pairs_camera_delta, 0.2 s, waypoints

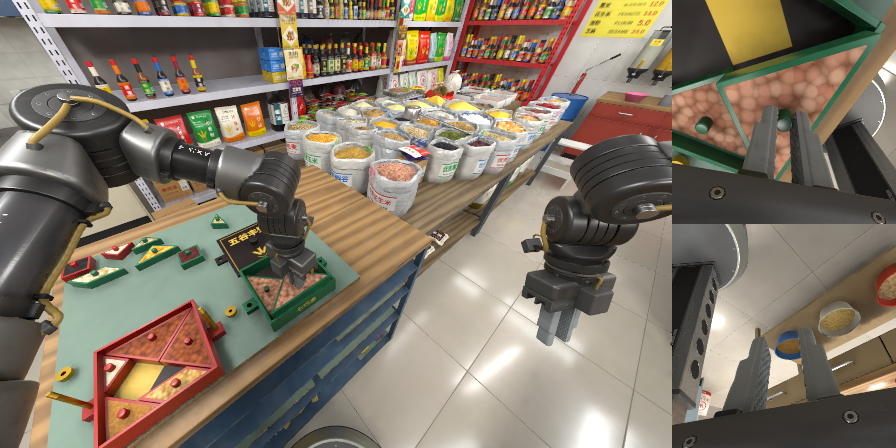R 379 192 390, 7 95 30, 98 -12 13, 24. L -98 142 555, 0 75 66, 81 39 -44, 12. Base. Camera 572, 0 -75 -66

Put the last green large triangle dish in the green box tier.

R: position x=+0 y=+0 z=+0 rotation rx=+0.0 ry=+0.0 rz=-0.1 | L: position x=+2 y=+8 z=+6 rotation rx=+0.0 ry=+0.0 rz=-0.1 grip=-12 | base forward=+0 left=+0 turn_left=+0.0
